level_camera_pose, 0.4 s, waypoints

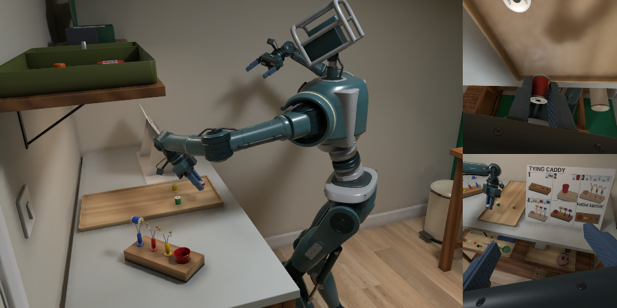R 107 301 1843, -76 42 -50, -61 -16 78, 110. L -138 618 1303, 57 82 -5, 9 0 100, 20. Base. Camera 1536, -1 36 93, 100 4 0
R527575711424542450439484578110 L466655576557582495509500600020 B500500500

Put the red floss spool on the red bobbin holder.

L465641569551586495511500599000
